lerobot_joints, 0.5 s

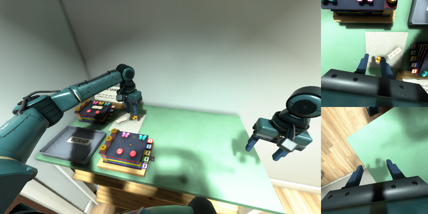R joints 100 55 -102 110 94 -84 64, 433 -240 939, 1 0 -100, 16 99 0, 68. L joints 73 45 -68 78 77 -98 23, 538 304 906, -2 -1 -100, 12 99 -1, 34. Torso joints 369. Base. Camera 112 25 1310, 76 22 -61, 28 -96 0
{"right_j1.pos": 100.3, "right_j2.pos": 54.8, "right_j3.pos": -102.3, "right_j4.pos": 110.1, "right_j5.pos": 93.9, "right_j6.pos": -84.3, "right_j7.pos": 63.9, "right_grip.pos": 62, "left_j1.pos": 72.7, "left_j2.pos": 45.3, "left_j3.pos": -67.7, "left_j4.pos": 78.1, "left_j5.pos": 77.1, "left_j6.pos": -97.6, "left_j7.pos": 22.6, "left_grip.pos": 30, "t1.pos": 368.6, "forward.pos": 0.0, "left.pos": 0.0, "turn_left.pos": 0.0}

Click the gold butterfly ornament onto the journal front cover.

{"right_j1.pos": 100.3, "right_j2.pos": 54.8, "right_j3.pos": -102.3, "right_j4.pos": 110.1, "right_j5.pos": 93.9, "right_j6.pos": -84.3, "right_j7.pos": 63.9, "right_grip.pos": 62, "left_j1.pos": 73.0, "left_j2.pos": 37.2, "left_j3.pos": -69.8, "left_j4.pos": 57.4, "left_j5.pos": 73.6, "left_j6.pos": -91.5, "left_j7.pos": -2.4, "left_grip.pos": 30, "t1.pos": 368.7, "forward.pos": 0.0, "left.pos": -0.1, "turn_left.pos": 0.0}
